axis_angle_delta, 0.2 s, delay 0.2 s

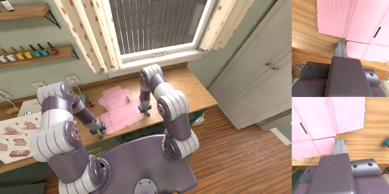R 398 -137 12, -1 0 -100, 16 -99 0, 0. L 342 222 12, 0 0 -100, 16 -99 0, 0. Base. Camera 11 -20 815, 55 -18 -81, -31 -95 0

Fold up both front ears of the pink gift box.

right position: -0.1 0.5 0.7; rotation: 0.97 -0.25 -0.02 0.1
left position: 0.2 -1.0 0.5; rotation: -0.39 -0.78 0.48 0.3; gripper: 0.0
base: 0.0 0.0 0.0
